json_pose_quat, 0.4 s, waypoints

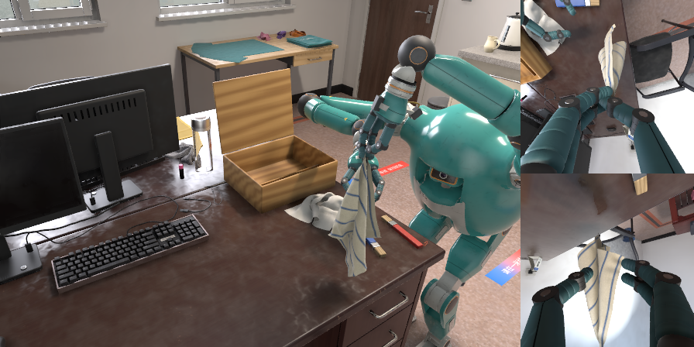R 487 -23 179, 59 64 -50, -74 67 0, 40, tips 0 -29 146, 12 28 147, -12 28 147. L 599 63 389, 27 -12 -95, 36 93 -2, 0, tips 0 -4 143, 12 -1 146, -12 -3 147. Base. Camera 1256 599 810, -48 -72 -51, -83 55 1
{"right": {"position": [0.487, -0.023, 0.179], "rotation": [0.459, -0.349, 0.791, 0.202], "gripper": 0.040, "thumb": [0.000, -0.029, 0.146], "index": [0.012, 0.028, 0.147], "middle": [-0.012, 0.028, 0.147]}, "left": {"position": [0.599, 0.063, 0.389], "rotation": [0.147, 0.178, 0.972, -0.036], "gripper": 0.000, "thumb": [0.000, -0.004, 0.143], "index": [0.012, -0.001, 0.146], "middle": [-0.012, -0.003, 0.147]}, "base": [0.000, 0.000, 0.000]}

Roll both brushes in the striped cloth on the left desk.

{"right": {"gripper": 0.039}, "left": {"thumb": [0.000, -0.026, 0.126], "index": [0.012, 0.019, 0.134], "middle": [-0.012, 0.018, 0.133]}}
